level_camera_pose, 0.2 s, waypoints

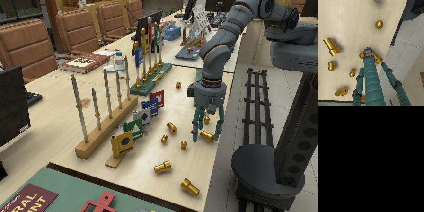R 166 500 638, 0 100 0, 81 0 59, 74. Base. Camera 535, 0 52 86, 100 0 0
R541625410500600500581500559074 B500500500

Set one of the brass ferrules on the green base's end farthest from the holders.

R541626410500600500581500559074
